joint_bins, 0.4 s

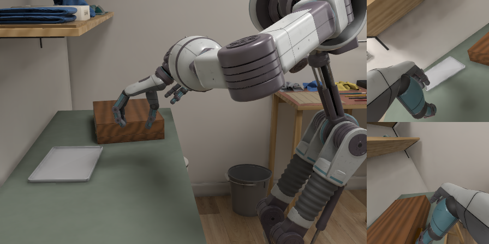R joints -26 47 11 139 -22 -64 147, 450 -470 118, 82 12 -56, 14 -99 -1, 75, tips 21 -7 153, 21 122 155, 9 55 93. L joints 92 51 -91 132 26 -78 83, 606 96 175, 14 -1 -99, -99 9 -14, 59, tips 21 -18 153, 30 -98 155, 6 -98 154. Torso joints 498. Base. Camera 591 1367 553, -10 -95 -29, -99 11 0

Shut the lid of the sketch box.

107 133 157 133 144 136 129 170 129 127 128 129 130 128 128 128 128 129 128 129 129 129 127 128 127 128 128 128 128 128 128 128 128 128 127 128 128 128
